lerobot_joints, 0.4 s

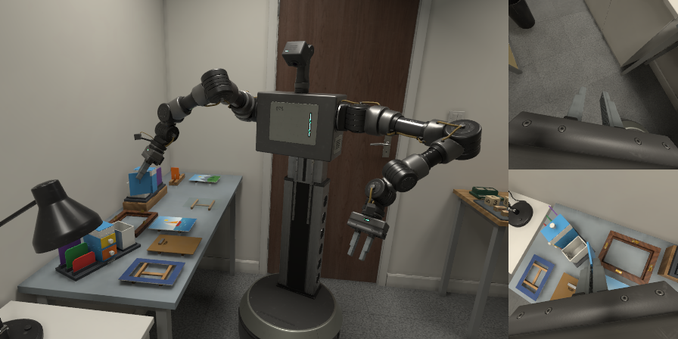R joints 110 -16 120 116 45 -25 27, 554 -472 1006, 49 -29 -82, -53 -85 -1, 2. L joints 87 70 -118 122 -28 -33 -72, 491 376 885, 55 -15 -82, -26 -97 0, 26. Torso joints 765. Base. Camera 1419 506 1397, -85 -45 -28, -48 88 3
{"right_j1.pos": 109.8, "right_j2.pos": -15.6, "right_j3.pos": 119.9, "right_j4.pos": 115.9, "right_j5.pos": 45.4, "right_j6.pos": -24.8, "right_j7.pos": 27.3, "right_grip.pos": 2, "left_j1.pos": 86.5, "left_j2.pos": 70.3, "left_j3.pos": -118.3, "left_j4.pos": 122.1, "left_j5.pos": -28.3, "left_j6.pos": -32.7, "left_j7.pos": -72.1, "left_grip.pos": 24, "t1.pos": 764.8, "forward.pos": 0.0, "left.pos": 0.0, "turn_left.pos": 0.0}

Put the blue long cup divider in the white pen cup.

{"right_j1.pos": 106.6, "right_j2.pos": -21.2, "right_j3.pos": 119.4, "right_j4.pos": 105.1, "right_j5.pos": 34.1, "right_j6.pos": -9.9, "right_j7.pos": 58.8, "right_grip.pos": 0, "left_j1.pos": 86.5, "left_j2.pos": 70.3, "left_j3.pos": -118.3, "left_j4.pos": 122.2, "left_j5.pos": -28.3, "left_j6.pos": -32.8, "left_j7.pos": -72.1, "left_grip.pos": 24, "t1.pos": 764.8, "forward.pos": 0.0, "left.pos": 0.0, "turn_left.pos": 0.0}
